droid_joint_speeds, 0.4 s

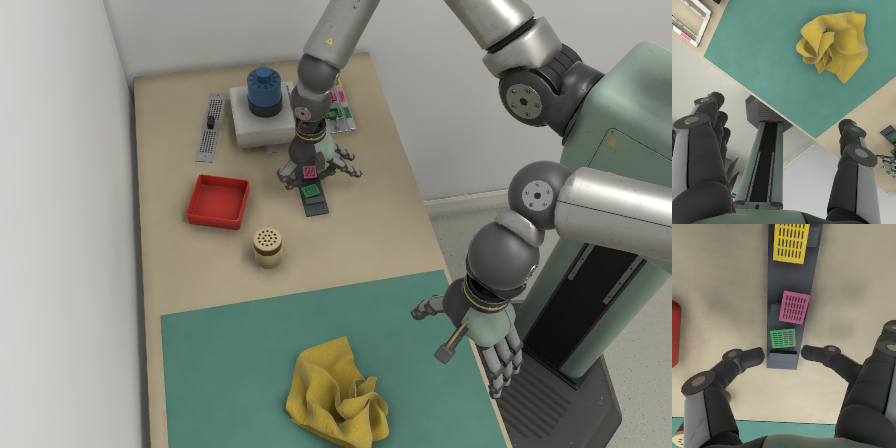R joints -1 125 -48 120 -33 11 -45, 269 -566 39, -1 1 -100, -91 42 1, 38, tips 0 -30 129, 23 103 129, 0 26 130, -23 99 132. L joints 131 -3 -109 87 -71 42 -90, 479 -80 274, 0 0 -100, 0 -100 0, 126, tips 0 76 145, 23 -74 147, 0 -74 147, -23 -74 147. Torso joints 680. Base. Camera 909 22 1101, -45 -36 -81, -67 74 4

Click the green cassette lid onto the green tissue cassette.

[-0.07, -0.09, 0.03, -0.03, 0.00, -0.08, -0.05, 0.72, 0.000, 0.005, 0.000, 0.000, 0.000, 0.000, 0.000, 0.000, 0.000, 0.000, 0.002, -0.003, 0.00, 0.00, 0.00, 0.00, 0.00, 0.00, 0.00, 0.00, 0.000, 0.000, 0.000, 0.000, 0.000, 0.000, 0.000, 0.000, 0.000, 0.000, 0.000, 0.000, 0.000, 0.000, 0.000, 0.000]
